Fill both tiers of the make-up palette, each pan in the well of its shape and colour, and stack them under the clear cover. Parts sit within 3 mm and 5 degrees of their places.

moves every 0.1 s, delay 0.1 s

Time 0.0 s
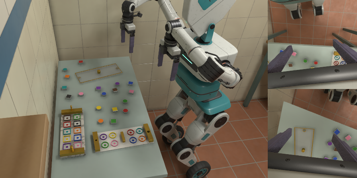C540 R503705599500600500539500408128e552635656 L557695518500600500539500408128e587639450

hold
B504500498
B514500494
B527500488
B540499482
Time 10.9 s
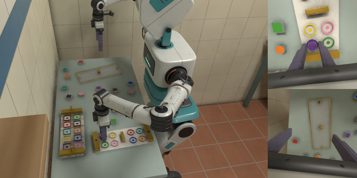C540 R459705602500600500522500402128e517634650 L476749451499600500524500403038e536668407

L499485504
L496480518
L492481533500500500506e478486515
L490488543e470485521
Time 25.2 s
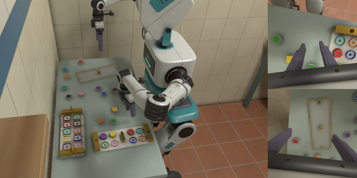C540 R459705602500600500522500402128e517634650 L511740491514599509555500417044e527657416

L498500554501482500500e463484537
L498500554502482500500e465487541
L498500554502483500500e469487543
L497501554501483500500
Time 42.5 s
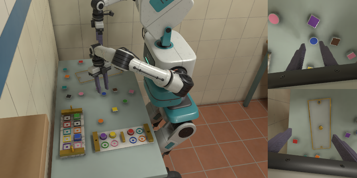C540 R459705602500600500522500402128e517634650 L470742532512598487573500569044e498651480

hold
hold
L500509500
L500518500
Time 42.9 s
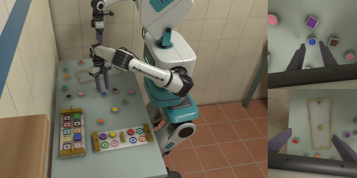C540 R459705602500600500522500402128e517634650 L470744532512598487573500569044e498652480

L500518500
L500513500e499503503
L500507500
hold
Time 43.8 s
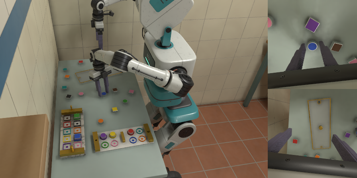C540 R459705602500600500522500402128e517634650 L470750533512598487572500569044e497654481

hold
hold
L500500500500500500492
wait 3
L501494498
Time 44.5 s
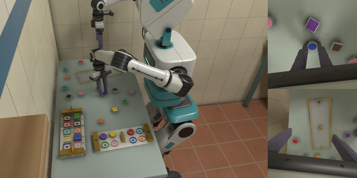C540 R459705602500600500522500402128e517634650 L470750533512598487572500569029e497654481

L504487494
L511485481500498500500
L518487467500496500500
L522491459500495500500
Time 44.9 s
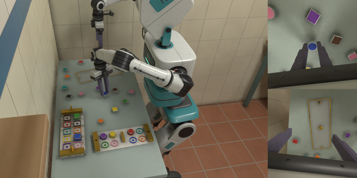C540 R459705602500600500522500402128e517634650 L474744524512599488570500571029e500648472

L524494456500495499500
L524496455500495499500
L524496455499494499500e522486462
L524497455499494499500e524487464
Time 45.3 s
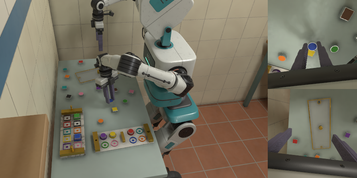C540 R459705602500600500522500402128e517635650 L485742505513599490564500577029e508641453

L524497456499495499500
L525498455499495499500
L525499455499495500500
L524499456500495500500e533510455
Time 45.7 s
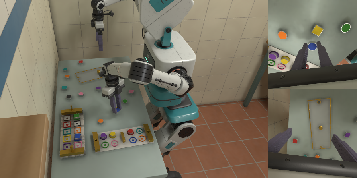C540 R458705602500600500522500402128e517635650 L495741485514599490558500582029e520638435

L524498456500495499500e535525448
L524499455499495499500e538533449
L524500454499494499500e543534456
L524500455499494499500e546534463
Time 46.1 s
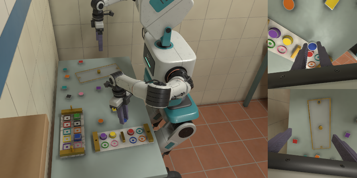C540 R459705602500600500522500402128e517635650 L505741465515599492551499586029e537651413

L523501457499495499500e548534469
L519503463498496500500e541530479
L515504471498497500500e532523487
L509506482499498499500e518512494
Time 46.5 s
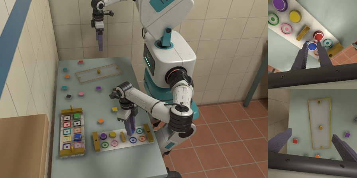C540 R459705602500600500522500402128e517635650 L513742449515599493545500589029e556664402

L504507491
L501504496
hold
hold
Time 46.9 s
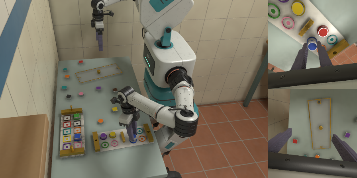C540 R459705602500600500522500402128e517635650 L514744447516598492544500590029e558666401

hold
L499505500
L499509500
L500509500e498508499
L500508500e500509498
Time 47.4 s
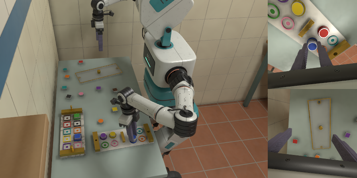C540 R459705602500600500522500402128e517635650 L514746447516598492544500590029e557667401

L500507500
L500505500
hold
L500501500
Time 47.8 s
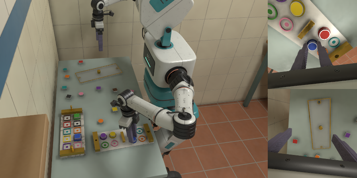C540 R459705602500600500522500402128e517635650 L514749447516598492544500590029e557669401

hold
hold
L500501500500500500510
hold
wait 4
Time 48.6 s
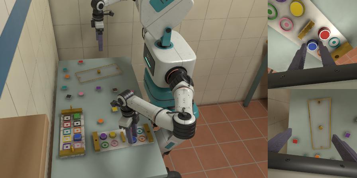C540 R459705602500600500522500402128e517635650 L514749447516598492544500590039e557669401

hold
hold
L500491501
L499483506500498501500
L495481523500494502500
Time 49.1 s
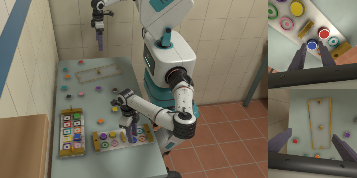C540 R459705602500600500522500402128e517635650 L514746448515599493543500590039e557668401

L493483540501489502505
L491489551501486503500
L490495555501484504500e456476521
L490499556502484504500e455477526
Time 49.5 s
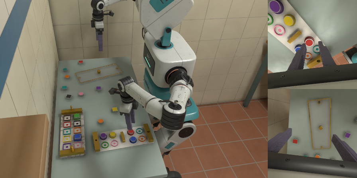C540 R459705602500600500522500402128e517634650 L511740468512599496525501597039e541659408

L489501556502484504500e455480530
L489502557502484504500
L489502557501484504500
L490502556501484504500
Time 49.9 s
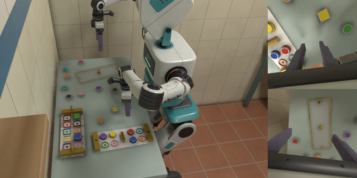C540 R459705602500600500522500402128e517634650 L507741493507600499501501600044e521651424

L490502554501485505500
L490503548501487504500e472488545
L491503539501489503500
L494503527501492502500
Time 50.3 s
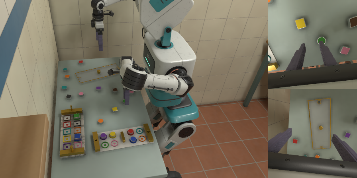C540 R459705602500600500522500402128e517634650 L504742513501600499481501598044e509646444

L496503516501496502500
L498502507500498501500
hold
hold
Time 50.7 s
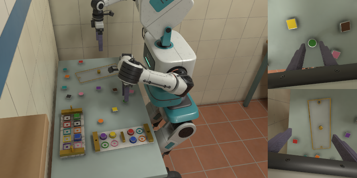C540 R459705602500600500522500402128e517634650 L503743517500600499477501597044e506645449

hold
L499510499501500500500
L499519499
L500518500501501500500
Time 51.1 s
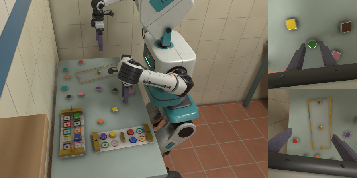C540 R459705602500600500522500402128e517634650 L503747517500600500476500597044e505647449

L500512500
L500507500
hold
L500500500
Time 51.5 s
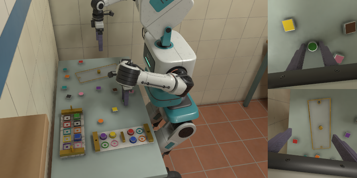C540 R459705602500600500522500402128e517634650 L503750517500600501477499597044e504649450

L500500500500500500480
hold
hold
hold
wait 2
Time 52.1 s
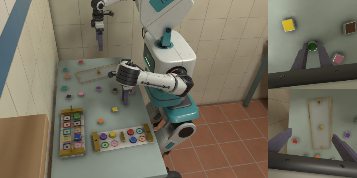C540 R459705602500600500522500402128e517634650 L503751517500600501477499597028e504649450

L500500500500500500492
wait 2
L499493497
L498486491
L493484475
L489487458
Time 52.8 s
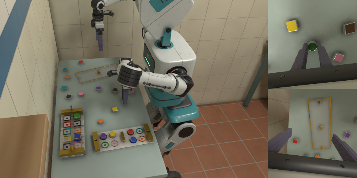C540 R459705602500600500522500402128e517634650 L501746512500600501478499597028e508648443

L487491449
L486494447
L486496447
L485497447e534508467
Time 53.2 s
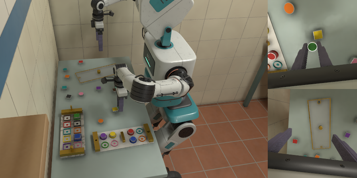C540 R459705602500600500522500402128e517634650 L494743490500600502477498597028e522651423

L485498446e533508473
L485498446
L485498447
L485498447
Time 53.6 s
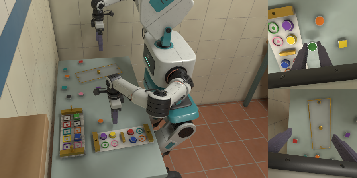C540 R459705602500600500522500402128e517635650 L487742466500600502477498597028e536657411

L486499447
L486501448
L488503455e512506494
L490504464
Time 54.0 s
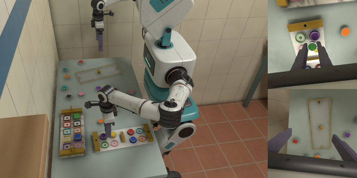C540 R459705602500600500522500402128e517635650 L481742445501600502477498597028e544661406

L493505477
L497508489
L499505496
L499501499
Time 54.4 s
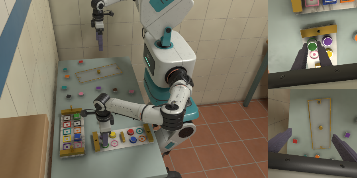C540 R459705602500600500522500402128e517635650 L479745438500600501478499597028e545663405

hold
hold
L500505502
L500509502
L500510501
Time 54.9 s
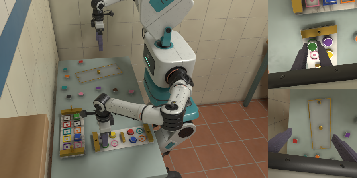C540 R459705602500600500522500402128e517635650 L479746438500600501477499597028e545663405

L500508500
L500506500
L500505500
hold
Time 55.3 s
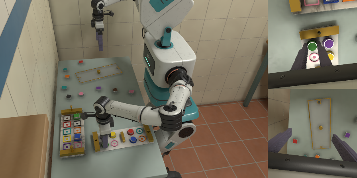C540 R459705602500600500522500402128e517634650 L479749438500600501477499597028e544664405

hold
hold
L500501500500500500510
hold
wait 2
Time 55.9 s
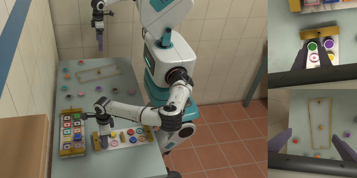C540 R459705602500600500522500402128e517635650 L479750438500600501477499597038e544665405

hold
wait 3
L500493501
L499486505500500499500
L496483518501500496500
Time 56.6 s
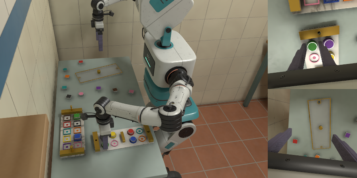C540 R459705602500600500522500402128e517635650 L479748439500600501477499597038e544664405

L491485533502500492505
L489490543502500490500
L489494547502500489500
L489496547503500489500
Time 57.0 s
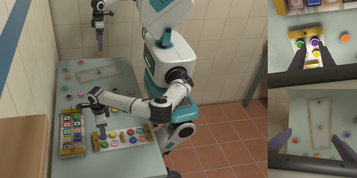C540 R458705602500600500522500402128e517634650 L476742454513599503477500597040e527659415

L489498545503500490500
L490499539502499492500
L492500531502499494500
L495501520502500496500
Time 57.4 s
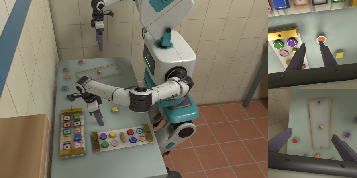C540 R458705602500600500522500402128e517634650 L472741472527596506477501597043e513661428

L497503511501500498500
hold
hold
L500500500
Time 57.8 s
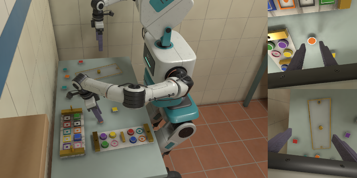C540 R459705602500600500522500402128e517634650 L471742477530595507477500597043e511661430

L500500500
L500501500
L500509499501500499500
L500518499
L499518500
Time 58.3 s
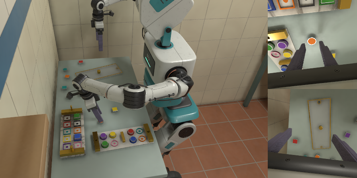C540 R459705602500600500522500402128e517635650 L471745477530595508477500597043e510664430

L500513500
hold
L500502500
hold
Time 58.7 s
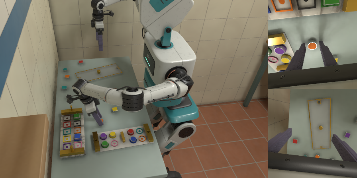C540 R459705602500600500522500402128e517635650 L470749477530595508477499597043e509665430

L500500500500500500480
L500500500
hold
hold
hold
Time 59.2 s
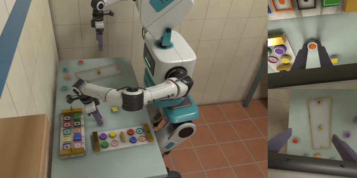C540 R459705602500600500522500402128e517635650 L470749477530595508477499597029e509665430

hold
L500500500500500500492
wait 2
L501494499
L505487497e506489497
L519484492
L533485485
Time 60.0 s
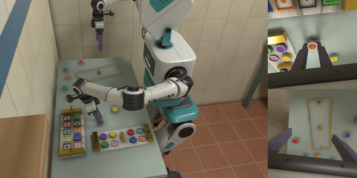C540 R458705602500600500522500402128e517635650 L472746476530595508477499597029e513662427

L542489480
L545493479
L546496479
L546497479
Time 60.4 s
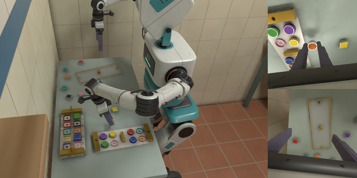C540 R459705602500600500522500402128e517635650 L490742467529595508477499597029e529660414

L546497479
L546498479
L546499479
L544500479e547515486
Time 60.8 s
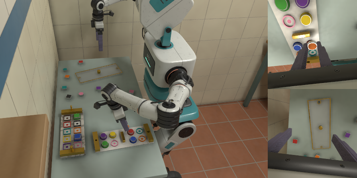C540 R459705602500600500522500402128e517635650 L510741457529595508477499597029e550665403

L537502483e541516490
L529504487e533514494
L518507491
L508507496
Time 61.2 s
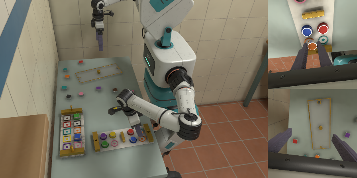C540 R459705602500600500522500402128e517635650 L525742450530595508477499597029e565671400

L502505498
hold
L500500500
hold
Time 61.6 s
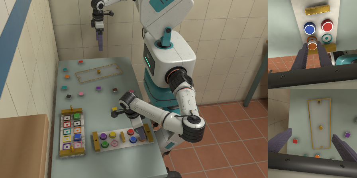C540 R459705602500600500522500402128e517635650 L526744449530595508477499597029e565671400

hold
L500504500
L501508500
L501509500
L500508500
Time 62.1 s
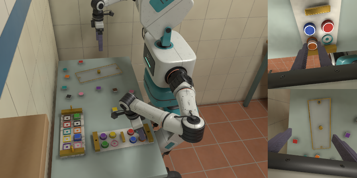C540 R459705602500600500522500402128e517635650 L526746449530595508477500597029e565672400

L499506501e499505499
L500505500e500507499
hold
L500501500
